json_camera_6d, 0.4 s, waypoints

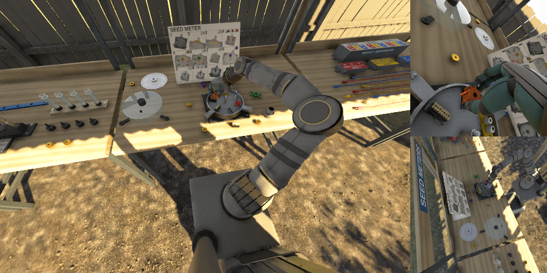R 53 -217 705, -3 51 86, -78 -55 30, 24, tips 13 20 104, 20 57 105, 6 58 105. Base. Head -10 58. Camera 586, 0 -53 -85
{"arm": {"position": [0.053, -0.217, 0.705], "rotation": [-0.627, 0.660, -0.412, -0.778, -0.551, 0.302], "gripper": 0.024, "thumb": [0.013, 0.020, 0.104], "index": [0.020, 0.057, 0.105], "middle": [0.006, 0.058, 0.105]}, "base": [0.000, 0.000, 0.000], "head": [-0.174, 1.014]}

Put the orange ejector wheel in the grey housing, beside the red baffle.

{"arm": {"position": [0.157, -0.248, 0.747], "rotation": [-0.816, 0.493, -0.301, -0.577, -0.708, 0.406], "gripper": 0.010, "thumb": [0.014, 0.033, 0.101], "index": [0.019, 0.050, 0.103], "middle": [0.005, 0.051, 0.103]}, "base": [0.000, 0.000, 0.000], "head": [-0.174, 1.014]}
